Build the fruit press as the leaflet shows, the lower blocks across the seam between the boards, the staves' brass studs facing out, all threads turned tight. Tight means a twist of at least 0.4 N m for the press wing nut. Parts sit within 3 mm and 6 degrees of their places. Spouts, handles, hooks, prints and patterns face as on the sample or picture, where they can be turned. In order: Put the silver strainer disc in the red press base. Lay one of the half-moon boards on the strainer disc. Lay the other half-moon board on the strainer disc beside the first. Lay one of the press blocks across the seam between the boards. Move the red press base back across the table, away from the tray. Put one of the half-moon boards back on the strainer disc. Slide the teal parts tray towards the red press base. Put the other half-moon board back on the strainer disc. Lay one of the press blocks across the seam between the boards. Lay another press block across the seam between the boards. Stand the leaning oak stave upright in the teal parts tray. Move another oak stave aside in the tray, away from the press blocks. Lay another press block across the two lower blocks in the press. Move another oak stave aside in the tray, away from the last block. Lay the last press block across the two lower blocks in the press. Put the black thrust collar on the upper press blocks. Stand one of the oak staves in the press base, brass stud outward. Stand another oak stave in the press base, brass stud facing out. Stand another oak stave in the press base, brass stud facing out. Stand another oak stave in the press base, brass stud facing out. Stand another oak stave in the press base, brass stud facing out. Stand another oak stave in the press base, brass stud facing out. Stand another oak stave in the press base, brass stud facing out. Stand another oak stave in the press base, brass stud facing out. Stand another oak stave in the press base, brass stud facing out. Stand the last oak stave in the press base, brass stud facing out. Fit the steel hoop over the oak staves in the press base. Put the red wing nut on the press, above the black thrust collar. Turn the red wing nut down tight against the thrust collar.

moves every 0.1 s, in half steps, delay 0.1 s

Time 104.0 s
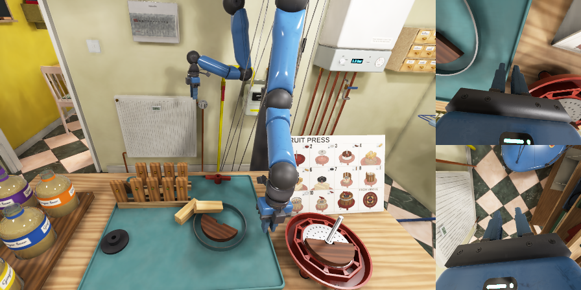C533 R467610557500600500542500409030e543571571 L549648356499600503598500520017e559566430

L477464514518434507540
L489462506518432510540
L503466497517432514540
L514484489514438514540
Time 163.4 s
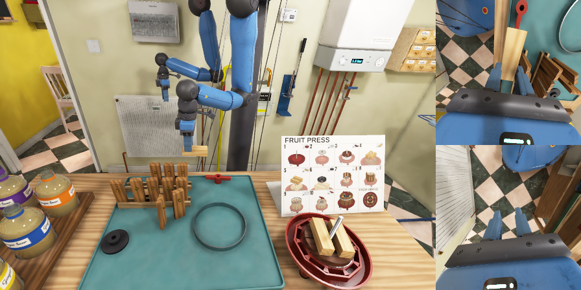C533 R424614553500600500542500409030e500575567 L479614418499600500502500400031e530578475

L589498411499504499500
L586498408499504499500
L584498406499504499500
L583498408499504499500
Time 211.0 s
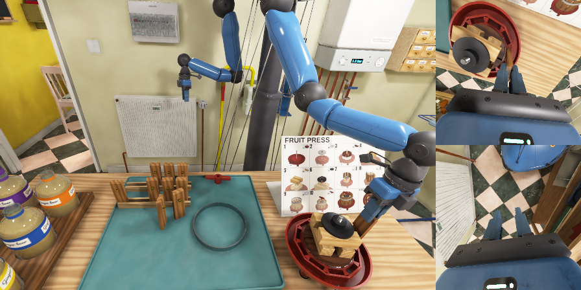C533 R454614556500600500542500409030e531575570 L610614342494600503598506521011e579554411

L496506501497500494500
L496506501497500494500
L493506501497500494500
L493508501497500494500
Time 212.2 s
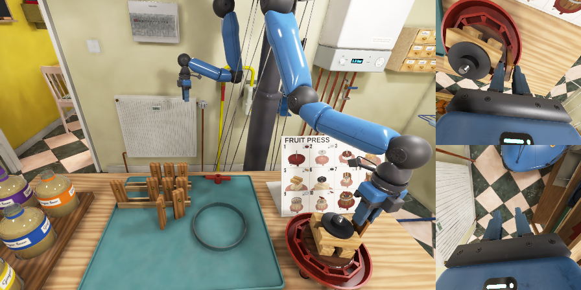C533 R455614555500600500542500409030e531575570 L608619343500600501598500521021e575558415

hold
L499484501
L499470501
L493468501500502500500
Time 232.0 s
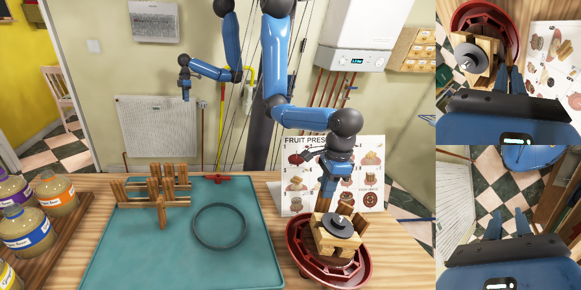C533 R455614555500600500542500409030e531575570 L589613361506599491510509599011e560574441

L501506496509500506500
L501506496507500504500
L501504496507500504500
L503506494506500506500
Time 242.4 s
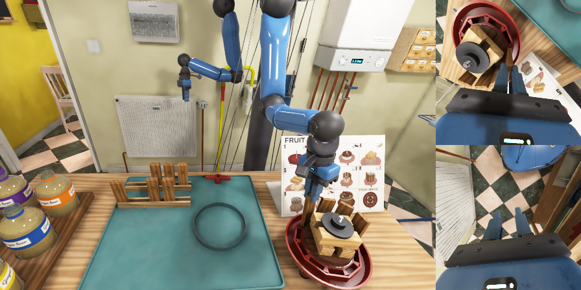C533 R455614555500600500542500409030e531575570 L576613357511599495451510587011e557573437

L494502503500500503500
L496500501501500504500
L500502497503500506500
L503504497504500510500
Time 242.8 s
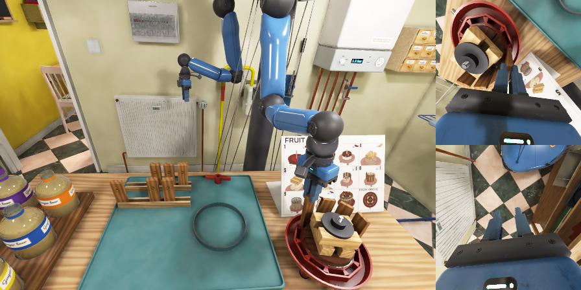C533 R455614555500600500542500409030e531575570 L576613357511599495451509586011e557573437

L504506496504500510500
L504506496503500508500
L504504496501500507500
L504506499501500507500
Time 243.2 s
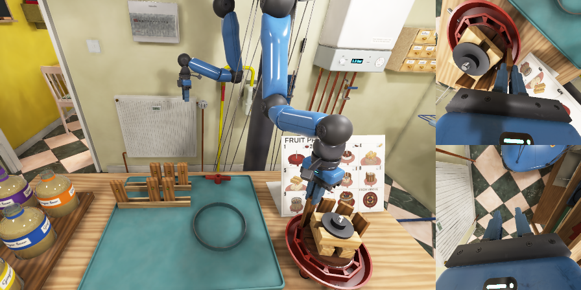C533 R455614555500600500542500409030e531575570 L577615356505600498450504587011e558572434

L506506497501500507500
L506508497501500507500
L504508496501500504500
L504508496
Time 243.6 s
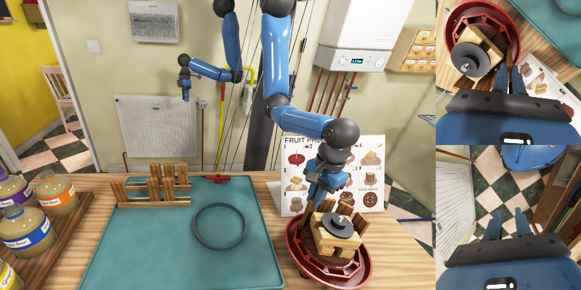C533 R455614555500600500542500409030e531575570 L578616356501600500450501587011e560572433

L503508497500500503500
L501508499499500501510
L500506500
hold
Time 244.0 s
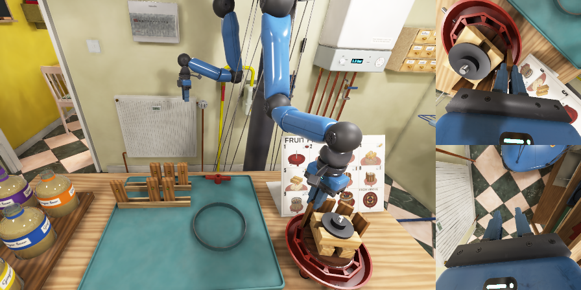C533 R455614556500600500542500409030e531575570 L579618355500600500450500587011e560571432

L500500500500500500500
hold
hold
hold
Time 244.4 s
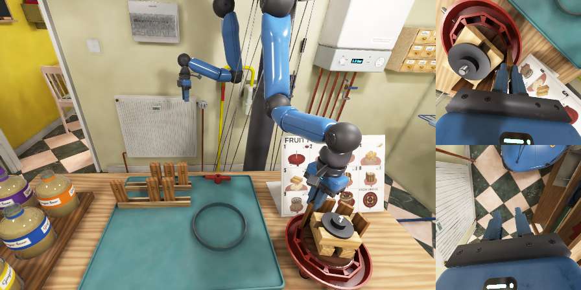C533 R455614555500600500542500409030e531575570 L579619355500600500450500587018e560571432

L500500500
hold
hold
L500484500
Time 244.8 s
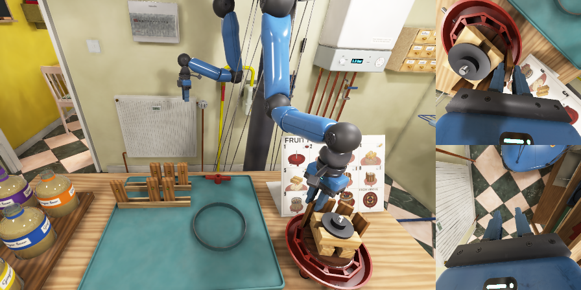C533 R455614555500600500542500409030e531575570 L579619355500600500450500587021e560571432

L500470500
L493466501
L482470504500502500503
L460476506500506500500
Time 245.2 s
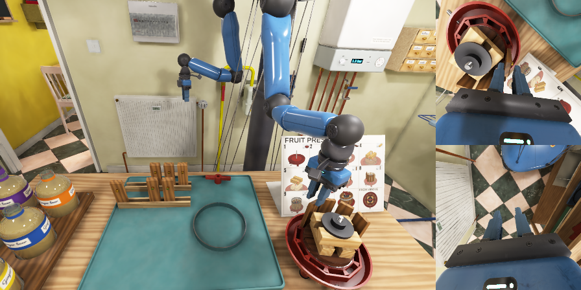C533 R455614555500600500542500409030e531575570 L578613355500600500450500587021e560571432

L436482510500508500500
L414488513500510500500
L400494516500512500500
L391498519501514501500
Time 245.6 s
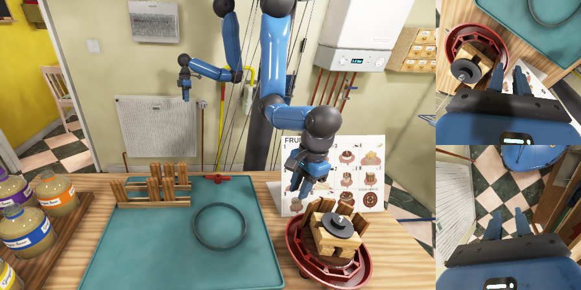C533 R455614555500600500542500409030e531575570 L562609358500600500456500590024e556572434

L387500520501516501500
L386506524500518500500
L387510526500518500500
L388508530501518501500
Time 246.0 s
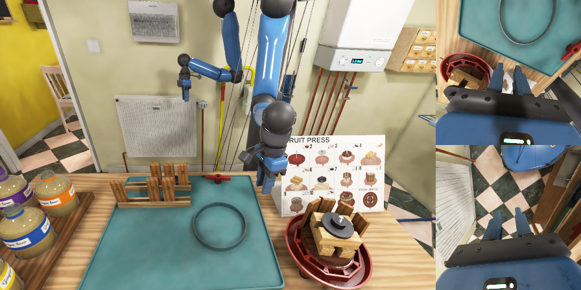C533 R455614555500600500542500409030e531575570 L537610362501600500468500595024e548574438

L390506534501518501500
L390504534500518503500
L390500532500518503500
L388500530500516500500
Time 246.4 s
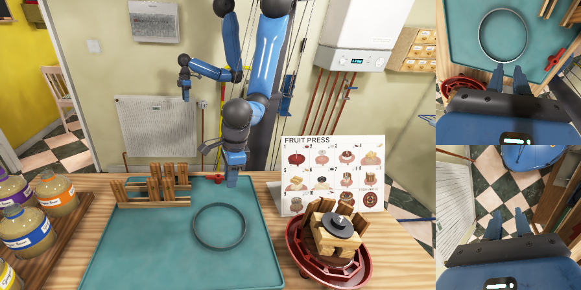C533 R455614555500600500542500409030e531575570 L513611369500600500482500598024e542574441

L388504530500514500500
L388512530500510503500
L388516530500506503500
L394518530501504501500
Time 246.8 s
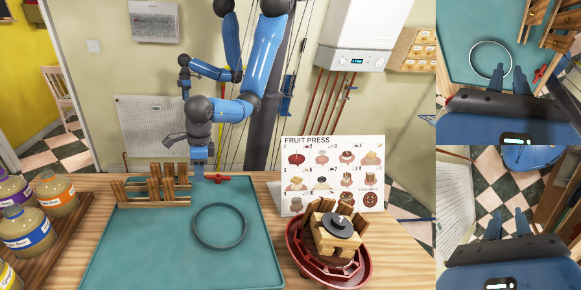C533 R454614555500600500542500409030e531575570 L488613376500600500491500600024e533573440

L401520529
L417520524
L434518519
L458516511
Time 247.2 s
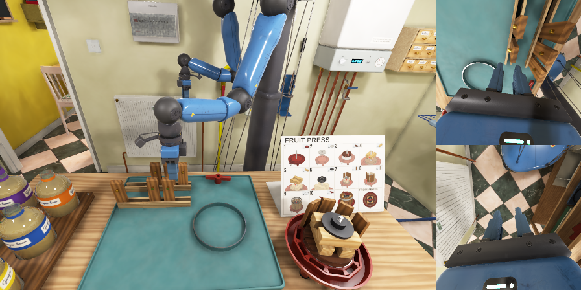C533 R454614555500600500542500409030e531575570 L467617382500600501492499600024e524569438

L477512506
L492508503
L497502500
hold
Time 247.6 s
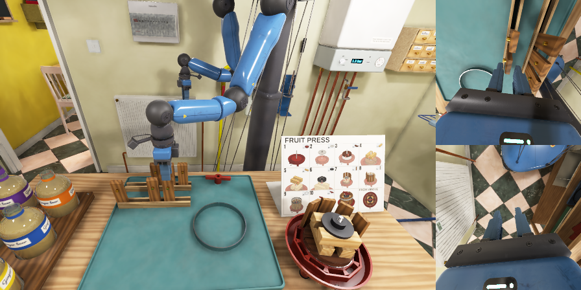C533 R455614555500600500542500409030e531575570 L463620383500600501492499600024e520568437

hold
hold
L500516500
L500532500
L500530500
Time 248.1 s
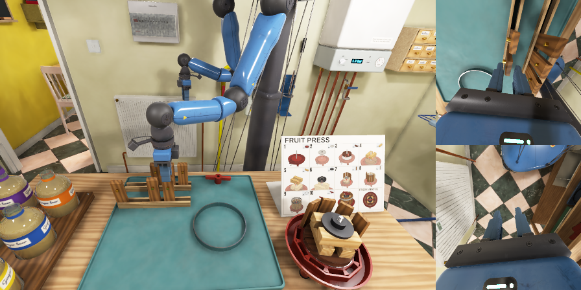C533 R454614555500600500542500409030e531575570 L463622383500600501492499600024e520568437

L500520500
L500510500
hold
hold
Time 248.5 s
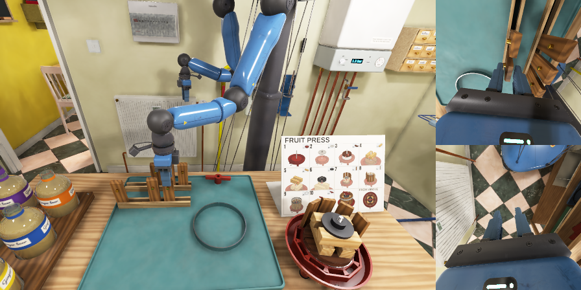C533 R454614555500600500542500409030e531575570 L462626383500600501492499600024e521568438

L500500500500502500476
hold
hold
hold
hold
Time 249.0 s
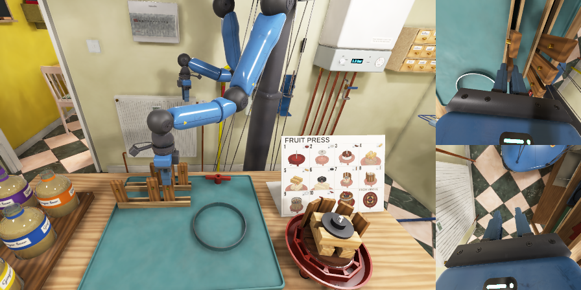C533 R455614555500600500542500409030e531575570 L462626383500600501493499600011e520568437

L501498501
hold
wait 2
L500484500
L500466500
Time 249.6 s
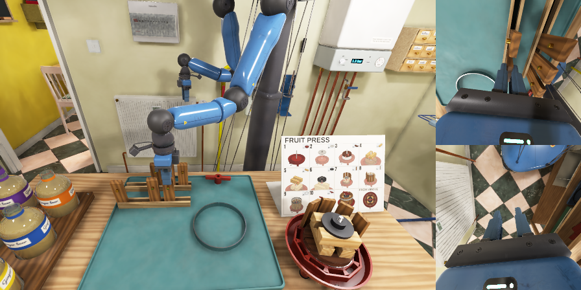C533 R455614555500600500542500409030e531575570 L463626383500600501493499600011e521568438

L501462499
L507466496
L524474490500506500500
L544484481500514500500
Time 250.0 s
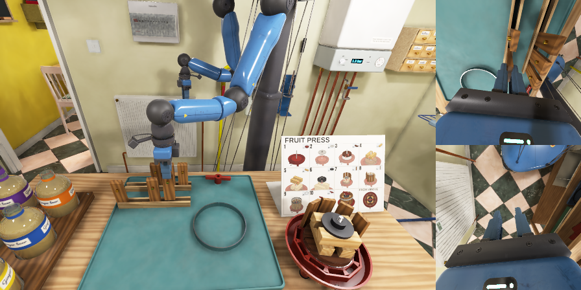C533 R454614555500600500542500409030e531575570 L464618382499600501493499600011e521568437

L568488469500526500500
L588488460501540501500
L602486454504554501500
L612488453503564500500
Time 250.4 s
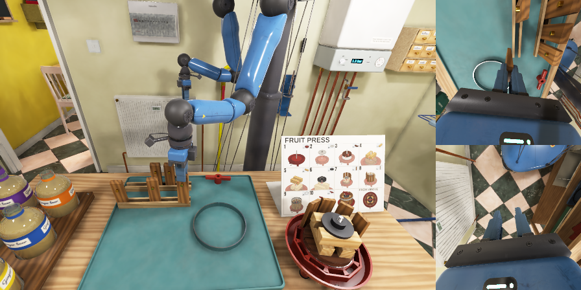C533 R454614555500600500542500409030e531575570 L480616375499600502518498598011e527570437

L616488451504572499500
L614488453504576499500
L616488454504580499500
L616490457504582499500
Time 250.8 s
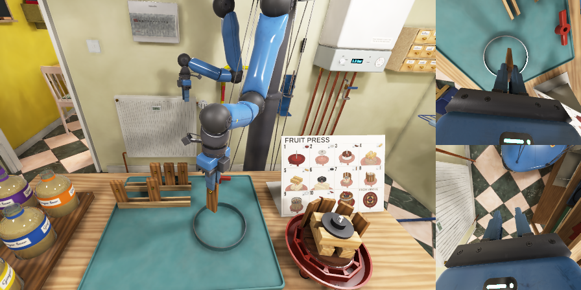C533 R455614555500600500542500409030e531575570 L505613365500600505567496574011e536571434

L614488456504580496500
L616488454504580496500
L619490457504578496500
L620492461501576496500
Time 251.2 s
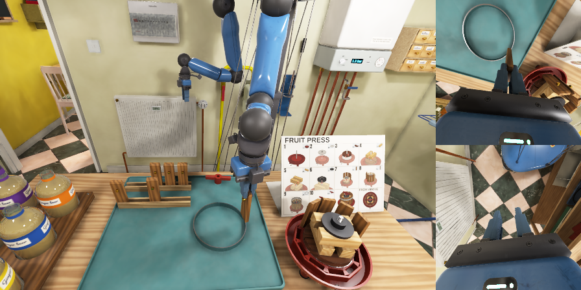C533 R455614555500600500542500409030e531575570 L531611355505600507597493523011e543570429

L619494466501570496500
L614496470501562496500
L599500477501550496500
L581502481499536496500
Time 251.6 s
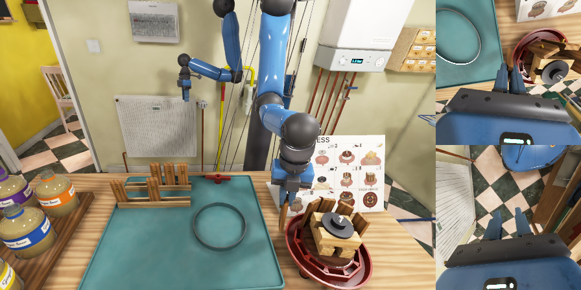C533 R455614555500600500542500409030e531575570 L557610349510599504596491474011e550568425

L552504487500522497500
L528504491499512499500
L513504496499506499500
L504502499
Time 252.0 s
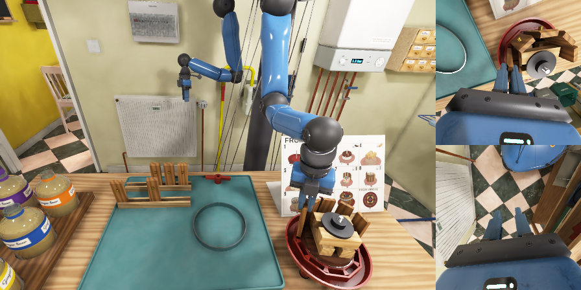C533 R455614555500600500542500409030e531575570 L567611346512599502591490460011e554567423

hold
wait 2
L500502500
L500506500
L501510501
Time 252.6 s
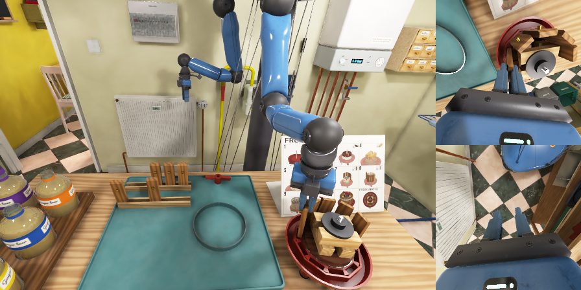C533 R455614555500600500542500409030e531575570 L567611346513599502591489459011e555567423

L500508500501500499500
L497504497
L494500497501500501500
L493502499500500503500
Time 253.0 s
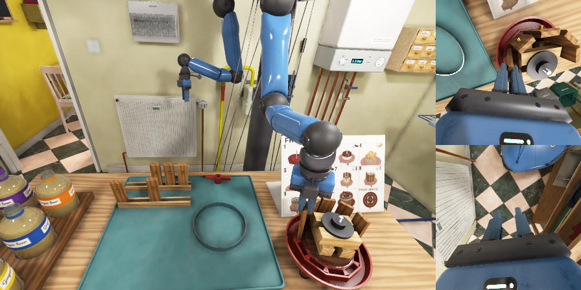C533 R455614555500600500542500409030e531575570 L567613346513599503591489459011e554567423

L499502499497500506500
L501504499497500508500
L504506499497500508500
L506510500497500508500
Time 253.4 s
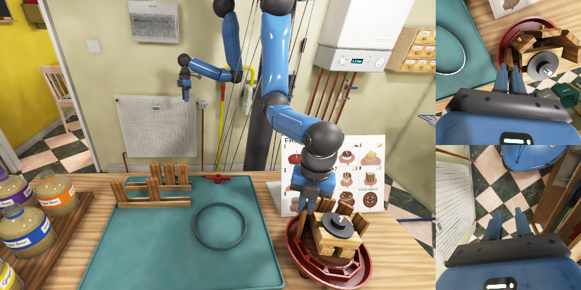C533 R455614556500600500542500409030e531575570 L567613346511599503591491460011e555567423

L506512500497500508500
L506508500497502508500
L506506500497500508500
L506506500497500508500
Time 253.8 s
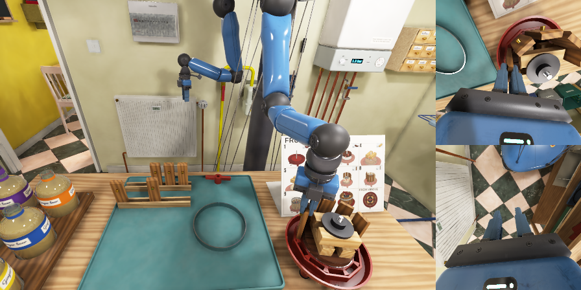C533 R455614555500600500542500409030e531575570 L569615346506600502591495459011e556568424

L506506500497500506500
L506506500499500504500
L504508499499500504500
L503510500
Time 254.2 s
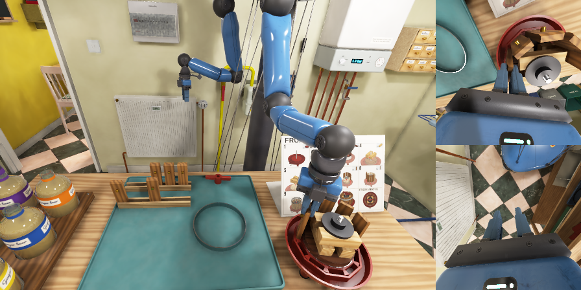C533 R455614556500600500542500409030e531575570 L570616347501600501591499459011e558568425

L501510499500500500510
L500506500
L500502500
hold
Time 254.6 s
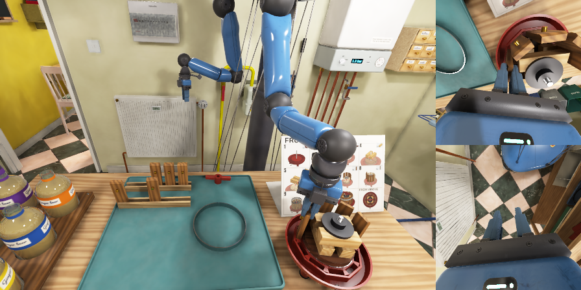C533 R455614555500600500542500409030e531575570 L571618347501600501591500459011e558568425

hold
hold
hold
hold
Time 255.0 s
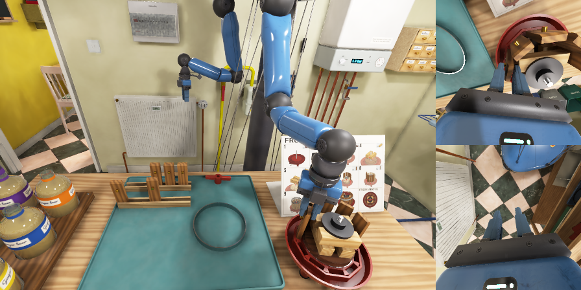C533 R455614555500600500542500409030e531575570 L571619347501600501591500459021e558568425

hold
L500484500
L499468501
L492462506500504500500
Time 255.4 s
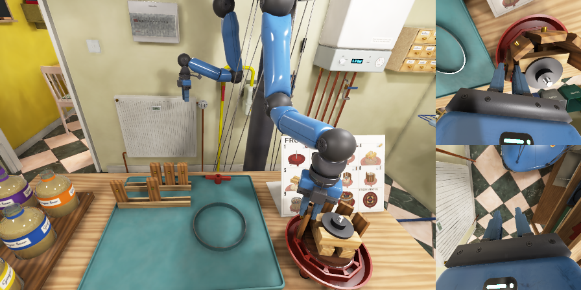C533 R455614555500600500542500409030e531575570 L571617347501600501591500459021e558568425

L480466511500508500503
L458474523500514500500
L436480536500520500500
L415490548500530500500
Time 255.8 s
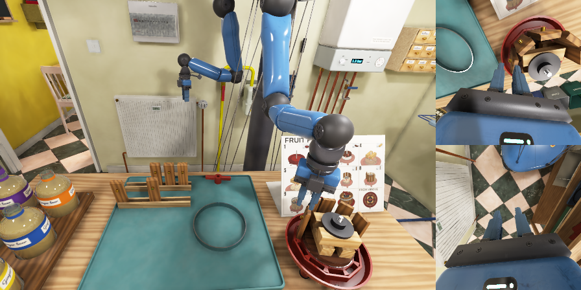C533 R455614555500600500542500409030e531575570 L566610349501600500589500454021e556569426

L401500557501538501500
L397508561501544501500
L397516561501546501500
L398522560501548501500
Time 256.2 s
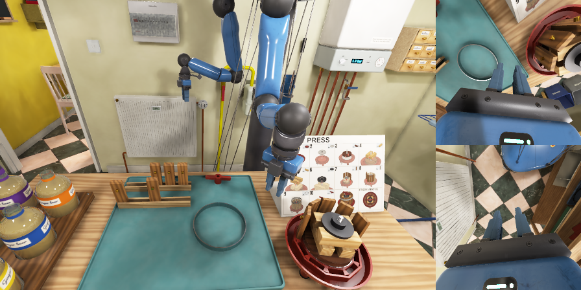C533 R454614555500600500542500409030e531575570 L545609361501600500573500431024e550573437

L398526560500550503500
L397522561500548503500
L396514560500546500500
L394508561500544500500
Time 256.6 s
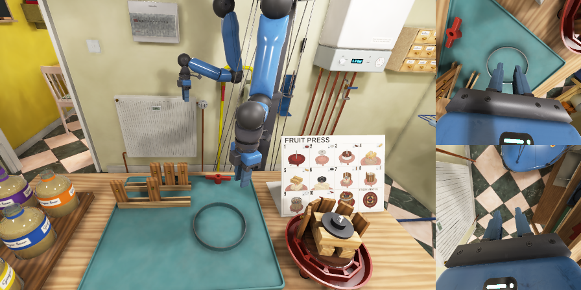C533 R455614555500600500542500409030e531575570 L522614374500600500543500410024e545576447

L396506563501542501500
L397506564500534503500
L398508565500526503500
L401508565501514501500
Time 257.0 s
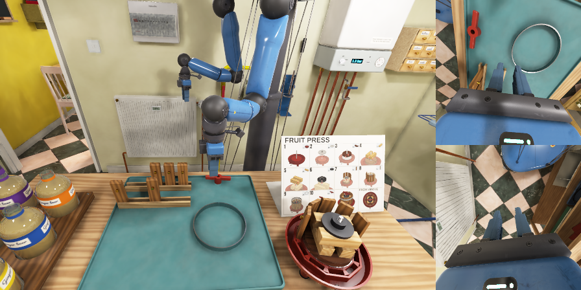C533 R454614555500600500542500409030e531575570 L499616387501600500514500401024e542577452

L405508561
L420510553
L435508540
L456508527
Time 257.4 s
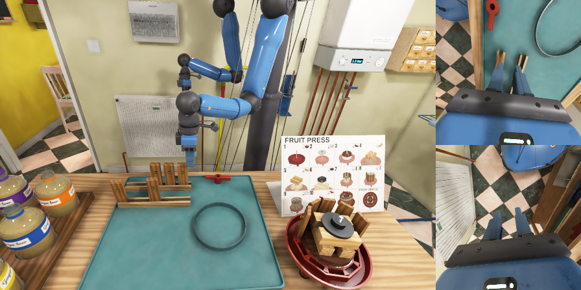C533 R454614555500600500542500409030e531575570 L479618401501600500507500400024e536576453

L476508516
L490506507
L496502501
hold
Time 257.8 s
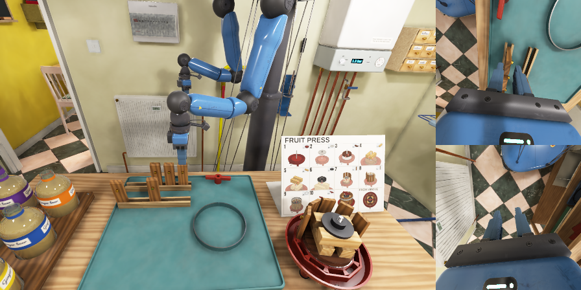C533 R454614555500600500542500409030e531575570 L473620405500600500507500400024e534576453

hold
hold
L499516501
L500530503
L501530501
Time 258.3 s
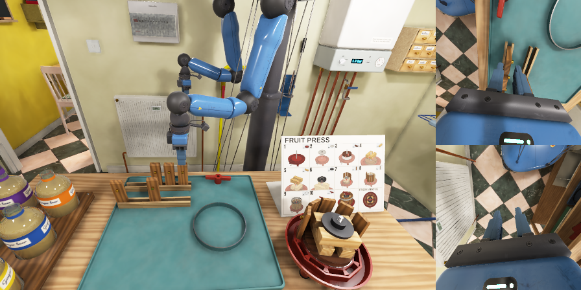C533 R454614555500600500542500409030e531575570 L472621405500600500507500400024e534576453

L501522499
L500512500
hold
hold
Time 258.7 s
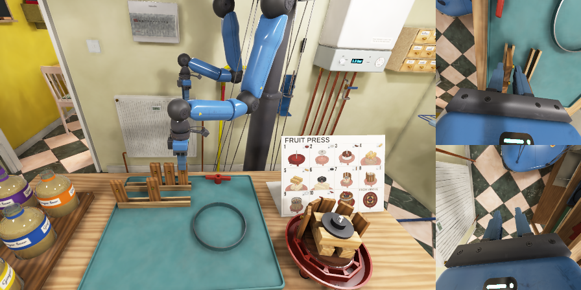C533 R455614555500600500542500409030e531575570 L472626405500600500507500400024e535576454

L500498500500500500476
hold
hold
hold
hold
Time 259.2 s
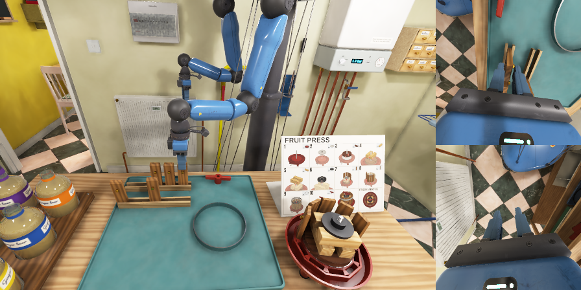C533 R455614555500600500542500409030e531575570 L472626405500600500507500400014e535576454

hold
hold
hold
L500486500
L500470500
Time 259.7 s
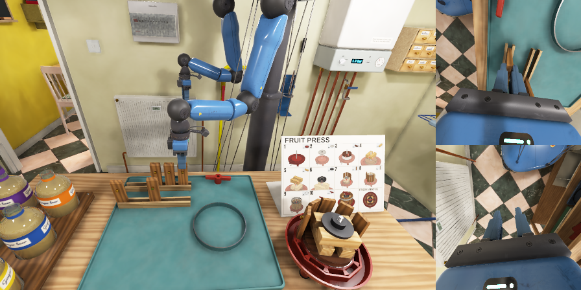C533 R455614555500600500542500409030e531575570 L472626405500600500507500400011e535576454

L501464499
L504464496
L510472482500498500500
L518482465500496500500
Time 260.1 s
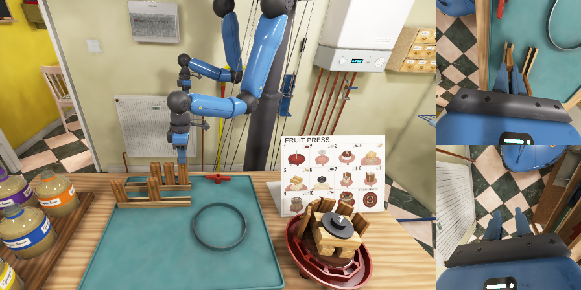C533 R455614555500600500542500409030e531575570 L473619404500600500507500400011e534576453

L531486446501492501500
L542486429501490501500
L552484414500488500500
L559482404500484500500
